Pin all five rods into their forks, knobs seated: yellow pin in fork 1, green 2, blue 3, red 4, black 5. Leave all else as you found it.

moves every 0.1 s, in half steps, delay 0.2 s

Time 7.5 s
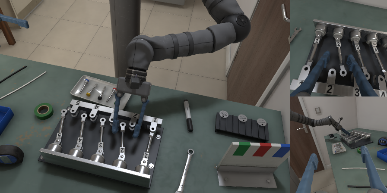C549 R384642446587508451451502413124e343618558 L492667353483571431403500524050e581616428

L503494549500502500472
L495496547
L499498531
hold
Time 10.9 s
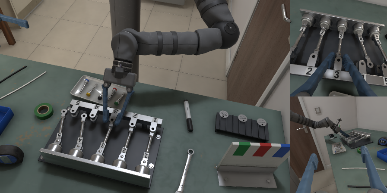C549 R384642446587508451451502413124e343618558 L479667365482570431403500524022e573622427

hold
hold
hold
hold
L500498500500500500530
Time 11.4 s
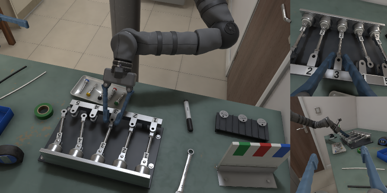C549 R384642446587508451451502413124e343618558 L479667365483570431403500524020e572622427

hold
L497486501
L491464500
L468454496
L432470490
L401492485500500500500
L384504482
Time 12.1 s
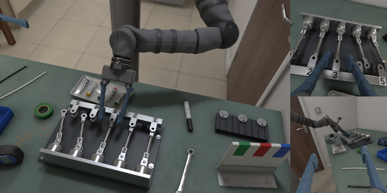C549 R384642446587508451451502413124e343618558 L476662365483570431403500525050e568621424

L401516485497500501500
L439536492
L489542494
L536532492
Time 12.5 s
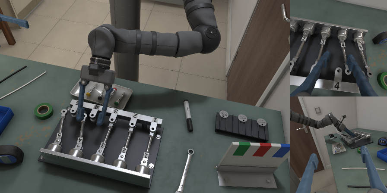C549 R384642446587508451451502413124e343618558 L459663362483570431403500524050e552624421

L546512503500500500492
L527500530
L503496549500500500472
L496496548
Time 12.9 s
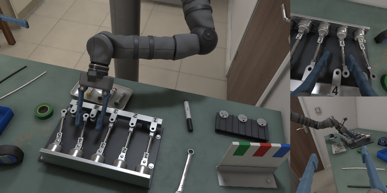C549 R384642446587508451451502413124e343618558 L463667362483570431403500524049e557625423

L499498531
L500500516
hold
hold
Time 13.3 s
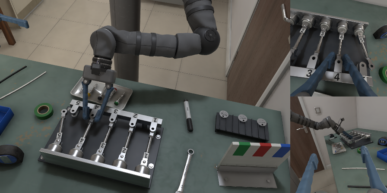C549 R384642446587508451451502413124e343618558 L463667369483570430403500524022e557627424

L500500500500500500493
hold
hold
hold
hold
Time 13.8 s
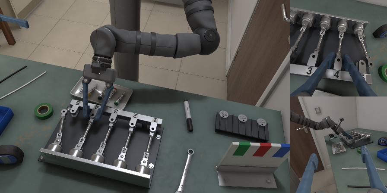C549 R384642446587508451451502413124e343618558 L463667369483570430403500524022e557627424

hold
L500500500500500500530
L500498500
L497486501
L491464500
L468460496
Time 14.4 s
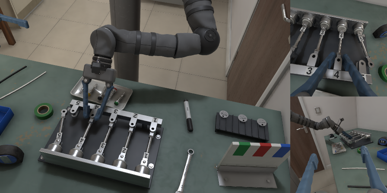C549 R384642446587508451451502413124e343618558 L463667369483570430403500524025e557627424

L433472489
L401492485
L384502482
L400516487497500501500
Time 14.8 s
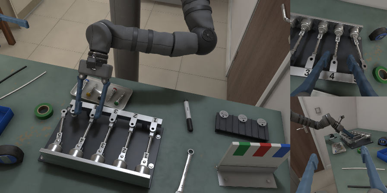C549 R384642446587508451451502413124e343618558 L456661368483570430403500524050e548626421

L439534492
L489542494
L534532491
L550516488
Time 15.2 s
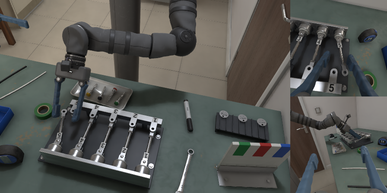C549 R384642446587508451451502413124e343618558 L441665366483569430403500524050e535627421

L539504492
hold
hold
hold
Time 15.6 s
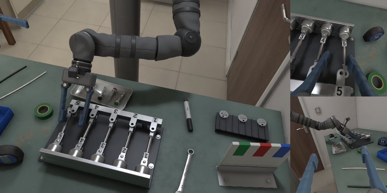C549 R384642446587508451451502413124e343618558 L448668365482569430403500524050e542627422

L500500500
L498500504500500500492
L493498526
L485496549500500500472
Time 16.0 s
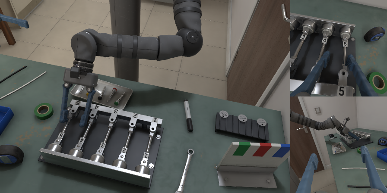C549 R384642446587508451451502413124e343618558 L448668365482569430403500524050e542627422

L487494552
L495496543
hold
L500500512
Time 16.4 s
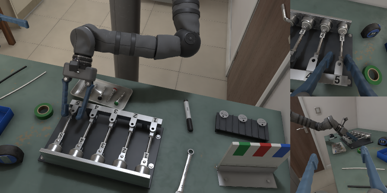C549 R384642446587508451451502413124e343618558 L446667372482569430403500524022e541629423

hold
L499500502500500500493
hold
hold
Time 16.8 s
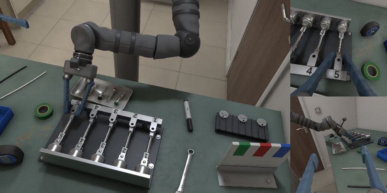C549 R384642446587508451451502413124e343618558 L446667373482569430403500524020e541630423

hold
hold
hold
L500500500500500500510
L500500500500500500509
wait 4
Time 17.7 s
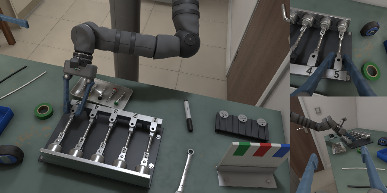C549 R384642446587508451451502413124e343618558 L446667373482569430403500524029e541630423

L500490500509502496500
L502470501523504492500
L504458514536506488500
L508464536544508485500
L511478556545508484496
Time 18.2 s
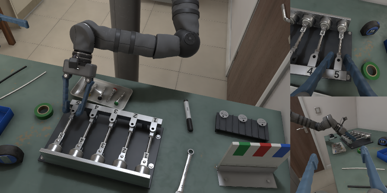C549 R384642446587508451451502413124e343618558 L446664373483574435403501525029e539627421

L514494567547508485500
L516506570547508485500
L517516573548508483500
L518522571548508483500
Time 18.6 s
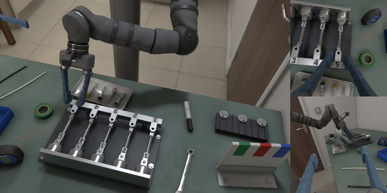C549 R384642446587508451451502413124e343618558 L448661382488589457405502530029e537622419

L516528570548508483500
L515532568548506483500
L515536565548506483500
L512538557548508483500
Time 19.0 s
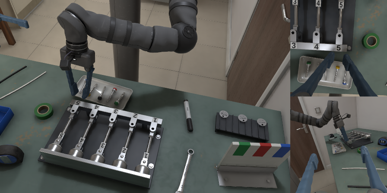C549 R384642446587508451451502413124e343618558 L451665394495598483407502536025e534619417

L512538545547508485500
L507528529539506487500
L505516516
hold
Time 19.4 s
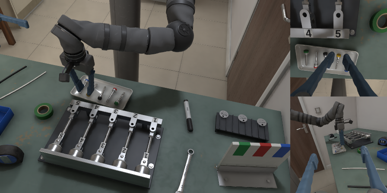C549 R384642446587508451451502413124e343618558 L453671403505599510408500540025e530617416

hold
hold
hold
L500520500
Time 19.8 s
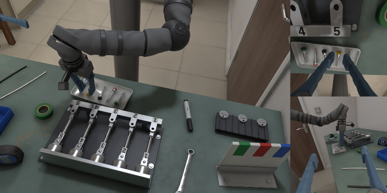C549 R384642446587508451451502413124e343618558 L454672405507598517409500541025e529617416

L498536499
L500544500
L500536500500498500500
L501524498
L500516500
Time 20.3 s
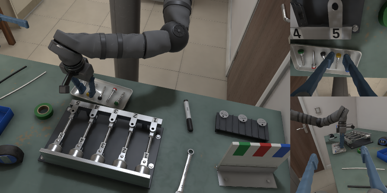C549 R384642446587508451451502413124e343618558 L453677405508598517409500541025e528620418

hold
hold
L500504500500500500490
L500504500500500500490
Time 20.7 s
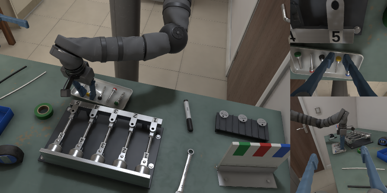C549 R384642446587508451451502413124e343618558 L454679405507598517408500540025e528621419

L500504500500500500490
hold
hold
L500502500500500500484
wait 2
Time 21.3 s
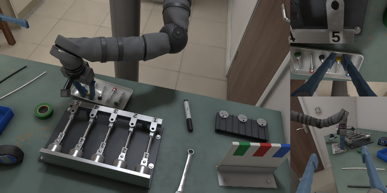C549 R384642446587508451451502413124e343618558 L454680404507598517408500540016e528622419

hold
hold
hold
hold
hold
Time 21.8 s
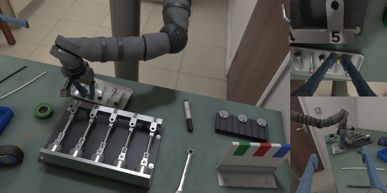C549 R384642446587508451451502413124e343618558 L454680404507598517408500540014e528622419

hold
L499484497486500504500
L501462494472498510500
L513438484461496513500e557492492
L530426473457496515500
L546424461457496515500
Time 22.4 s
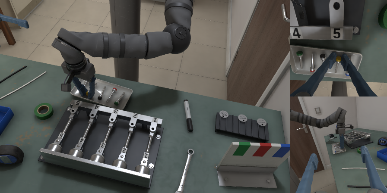C549 R384642446587508451451502413124e343618558 L454675403503600504408501539014e533621418

L556428455458496514500
L562434449458496514500
L565442447457496513500
L569448444456496515500e590506522
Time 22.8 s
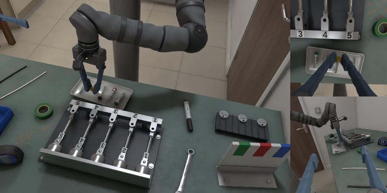C549 R384642446587508451451502413124e343618558 L462662396494598479407502536014e547618417

L573452442456496515500e593512530
L576456441456496515500e596514537
L578458440456494515500
L578462440456494515500
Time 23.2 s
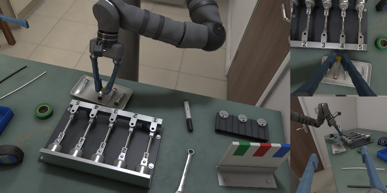C549 R384642446587508451451502413124e343618558 L474654387486588455406503534014e563620422

L578464440456496515500
L579468438456496515500
L581470439456496515500
L581472439454496514500
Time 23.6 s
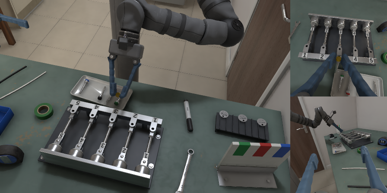C549 R384642446587508451450502413124e343618558 L488648376481573434405502530014e581619430

L581474439454496514500
L581478439454496514500
L581484439456496515500
L572492448455498516500
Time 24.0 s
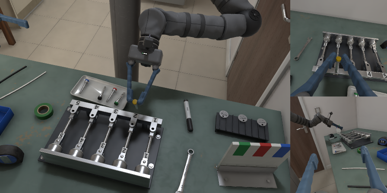C549 R384642446587508451450502413124e343618558 L501644366478552417404502526014e596615440

L559500459456498515500
L536510476
L517516489482500504500
hold
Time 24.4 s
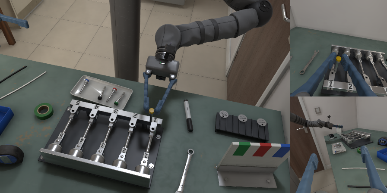C549 R384642446587508451451502413124e343618558 L512644358476529407403500525014e605613448

hold
L500502500
hold
hold
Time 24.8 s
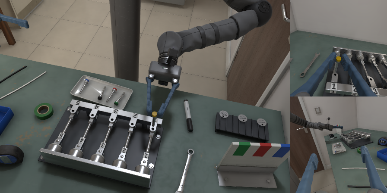C549 R384642446587508451451502413124e343618558 L512645358476526406403500525014e605614449

hold
L500512500
L500522500497500501500
L500528500
L500524500
hold
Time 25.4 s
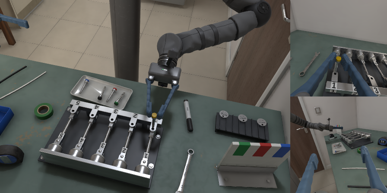C549 R384642446587508451451502413124e343618558 L512648358476525406403500525014e604616449

hold
hold
hold
L500510500
L500520500
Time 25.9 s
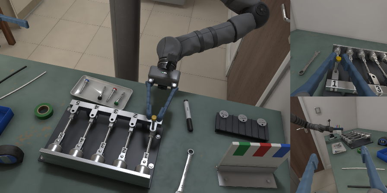C549 R384642446587508451451502413124e343618558 L512650358476524406403500525014e604617449

L500536500
L500546500
L500548500
L500546500
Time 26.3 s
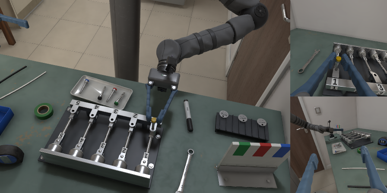C549 R384642446587508451451502413124e343618558 L512655358476525406403500525014e603619450

L500534500
L500524500500500500511
hold
hold
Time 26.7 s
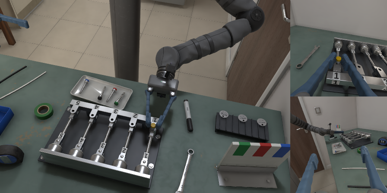C549 R384642446587508451451502413124e343618558 L512661358476524406403500525014e602622451

L500502500
hold
hold
hold
L500480500515500494500
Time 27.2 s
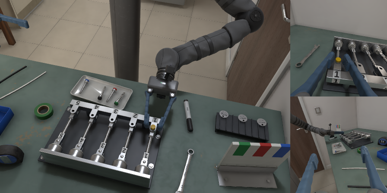C549 R384642446587508451451502413124e343618558 L512662358476524406403500525025e601622451

L499464502529502489500
L487460516540504485500
L472474530544506485500
L461488542547506485500
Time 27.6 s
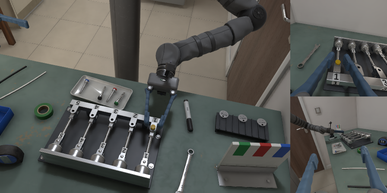C549 R384642446587508451451502413124e343618558 L512657358477537410403502525025e603617448

L456498547545506484500
L455506549545506484500
L454510550545506484500
L455514549547506485500
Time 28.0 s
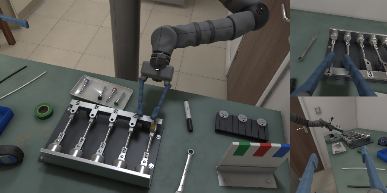C549 R384642446587508451451502413124e343618558 L505656365479560423404503529025e599614441

L457514549547506485500
L457516549545504484500
L457516549545506484500
L458520548545506484500
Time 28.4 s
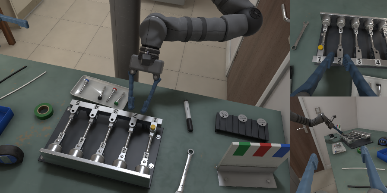C549 R384642446587508451451502413124e343618558 L498658373483580442406504533025e590614433

L458520548545506484500
L459522546545504484500
L459524546545504484500
L461526547545504484500
